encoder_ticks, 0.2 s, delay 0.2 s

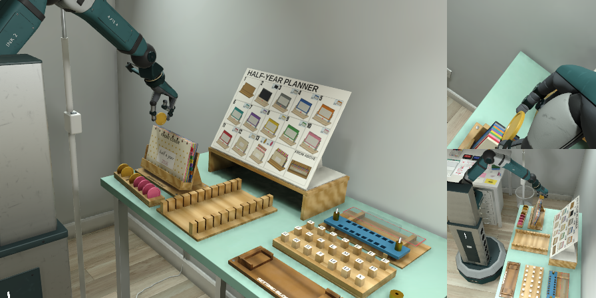R joints 79 34 94 21 15, 202 -603 194, 13 11 -98, -1 -99 -11, 25, tips 15 19 124, 15 73 125, 6 45 62. Torso joints 674. Base. Camera -998 163 603, 71 -62 -34, -64 -76 5
2945,2432,3120,2283,2215,25,15,19,124,15,73,125,6,45,62,674,0,0,2048

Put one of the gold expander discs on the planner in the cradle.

2946,2433,3125,2274,2214,10,15,29,123,16,63,124,6,45,62,674,0,0,2048
